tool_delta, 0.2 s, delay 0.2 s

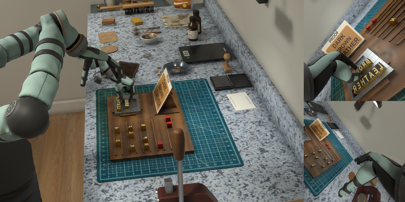R -182 625 1248, 0 100 0, 96 0 27, 81, tips 13 -10 103, 18 89 104, 3 90 105. L -153 910 1641, -1 100 0, -99 -1 -11, 4, tips 13 -27 104, 13 -50 105, 5 -38 53. Base. Camera 952, -3 49 87, 100 6 0

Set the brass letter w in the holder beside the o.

R500500500500500500500 L500500500500500500506t500503500i500497500m500500500 B500500500
